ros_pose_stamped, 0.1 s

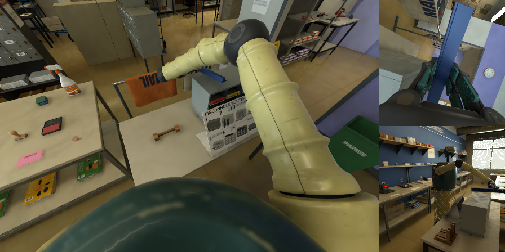R 968 103 345, 78 -62 -12, 10 -8 99, 28. Base. Head 8 51. Camera 126 11 767, 62 8 -78, 14 -99 0
pose: {position: {x: 0.9684, y: 0.1028, z: 0.3455}, orientation: {x: 0.676, y: 0.325, z: 0.289, w: 0.595}}
gripper: {position: 0.0285}
base: {forward: 0.0000, left: 0.0000, turn_left: 0.000}
head: {pan: 0.136, tilt: 0.897}

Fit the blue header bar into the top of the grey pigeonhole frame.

pose: {position: {x: 0.9624, y: 0.0898, z: 0.3532}, orientation: {x: 0.692, y: 0.375, z: 0.294, w: 0.542}}
gripper: {position: 0.0000}
head: {pan: 0.138, tilt: 0.897}
